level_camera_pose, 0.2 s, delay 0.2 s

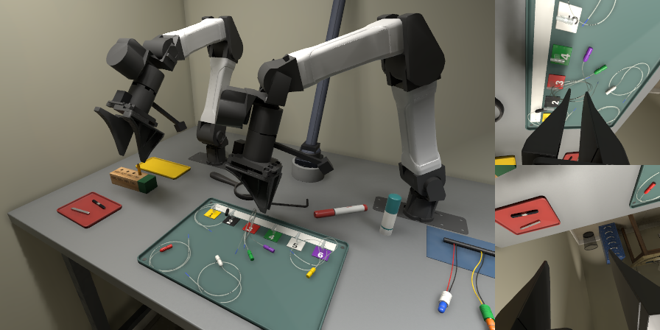R -268 274 595, -35 74 -57, 84 -3 -55, 75. L 35 335 472, -22 97 -13, -43 -22 -88, 18. Camera 422, 0 46 89, 100 1 0
R433569399465574443584497445075 L509584368478597487457478412018

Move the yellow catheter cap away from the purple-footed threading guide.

L520584356466592480519486403018
